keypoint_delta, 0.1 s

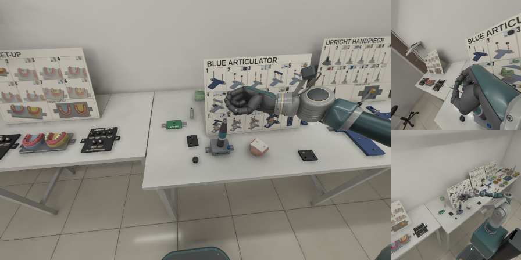R 89 304 351, -90 31 -29, -31 0 95, 0, tips 17 39 106, 20 51 108, 6 45 64, -10 42 57, -21 41 52. Base. Head -6 49. Camera 521, 0 75 66, 100 0 0

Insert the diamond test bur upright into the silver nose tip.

R500508500496487498496488498t501503498i500496497m500500500r500500500l500500500 B500500500
